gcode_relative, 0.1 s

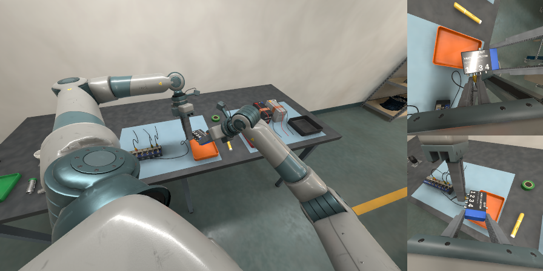R 451 334 156, -1 60 -80, 95 -23 -19, 60. L 413 414 150, -13 -35 -93, -17 -92 37, 11. Camera 116 58 633, 52 46 -72, 66 -75 0

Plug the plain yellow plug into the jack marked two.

T1 G91 G1 X0.0 Y0.0 Z0.0 A0.0 B0.0 C0.0 S49.7
T2 G91 G1 X3.0 Y-0.2 Z-0.8 A-0.2 B-0.4 C-0.4 S0.0
